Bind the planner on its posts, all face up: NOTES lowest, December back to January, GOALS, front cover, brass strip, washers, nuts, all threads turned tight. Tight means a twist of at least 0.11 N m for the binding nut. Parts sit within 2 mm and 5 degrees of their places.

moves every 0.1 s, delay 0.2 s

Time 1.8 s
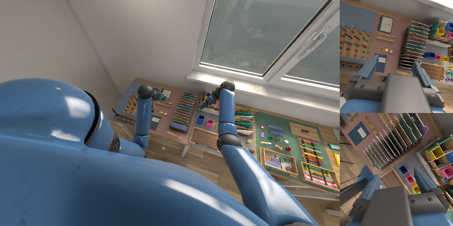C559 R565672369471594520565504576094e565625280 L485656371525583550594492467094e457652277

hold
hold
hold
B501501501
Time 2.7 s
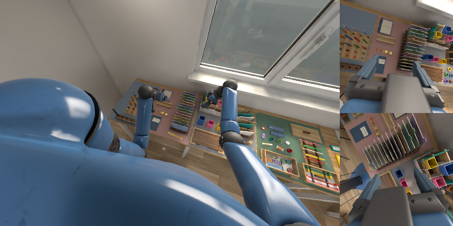C559 R566671372469592522559500581094e565624284 L485655372525582551594492467094e455652279

B524530516
L499500501 B527534518
B528537519
B530539520
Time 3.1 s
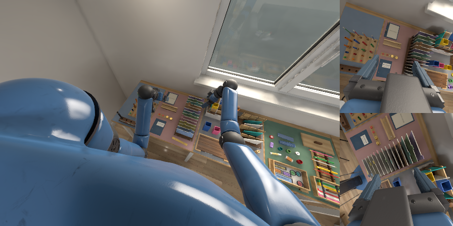C559 R567671371470593522559500581094e565624284 L485656371525582551594491467094e455652279

B531540521
B532541522
B533542522
B533542522
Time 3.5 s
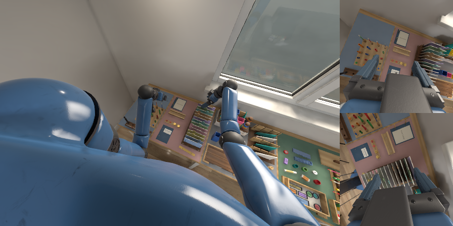C559 R567671372470593522559500581094e564624284 L485656371525582551594491467094e455652279

B531540521
B529537520
B527535519
B525532517
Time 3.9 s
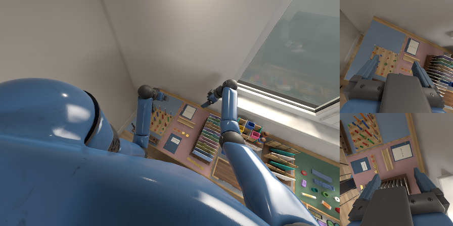C559 R567672371470593522559500581094e565623283 L485656371526582550594491467094e456652278

B522528514
B518523512
B514518510
B511513507
